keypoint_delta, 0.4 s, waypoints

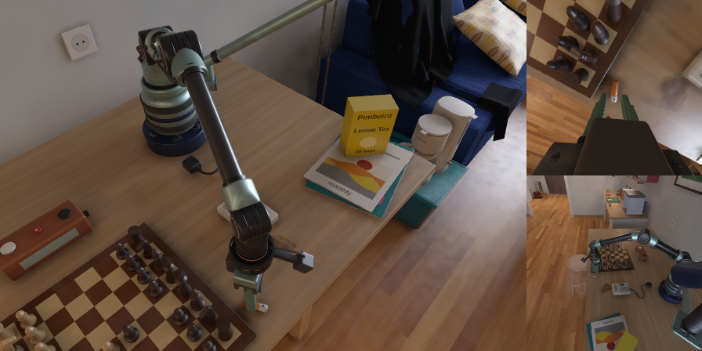R -21 659 310, 0 100 1, 30 -1 96, 26. Camera 710, -1 73 68, 100 1 0

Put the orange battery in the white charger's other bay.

R500535501500500500500500500
